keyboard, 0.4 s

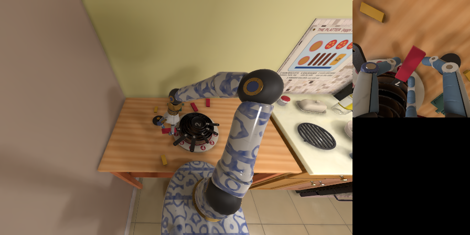R -45 616 398, -19 98 -8, -26 3 97, 53, tips 0 -34 146, 30 17 146, -30 18 146. Base. Head 0 52. Camera 707, 0 78 62, 100 0 0

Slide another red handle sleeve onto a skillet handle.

> r29 x1 thumb 0 1 1 middle 0 -1 0
